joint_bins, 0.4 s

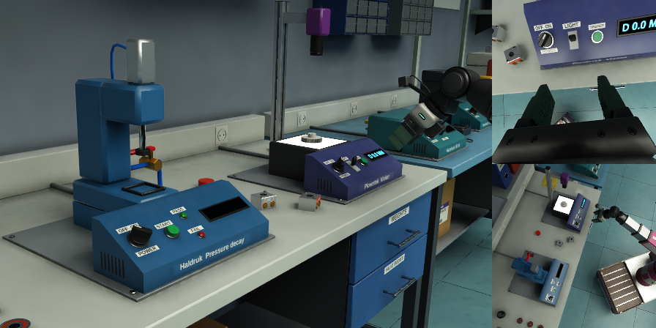R joints 49 108 75 104 10 -69 166, 483 -586 149, 54 -37 -76, -58 -82 -1, 66. Camera 860 715 395, 0 -97 -24, -100 0 2

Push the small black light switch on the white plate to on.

done
